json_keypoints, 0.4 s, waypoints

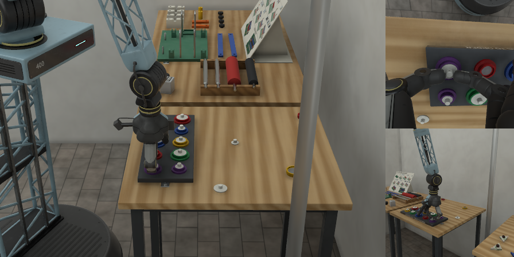R 573 -83 37, -3 6 -100, -43 90 6, 12, tips 0 -20 157, 30 115 164, 0 16 160, -30 116 164. Camera 1299 -1281 934, -39 78 -49, 90 44 0
{"arm": {"points": [576.2, -90.2, 156.7, 580.2, -97.7, 35.9, 566.2, -68.7, 38.0], "thumb": [0.0, -19.5, 157.3], "index": [30.3, 115.3, 164.3], "middle": [0.0, 16.1, 160.0], "ring": [-30.3, 115.5, 164.3]}}

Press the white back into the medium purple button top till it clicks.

{"arm": {"points": [582.2, -101.8, 165.7, 587.6, -112.1, 44.7, 570.9, -77.4, 47.1], "thumb": [0.0, -22.5, 157.5], "index": [30.3, 122.5, 158.5], "middle": [0.0, 19.4, 160.0], "ring": [-30.3, 123.8, 157.5]}}
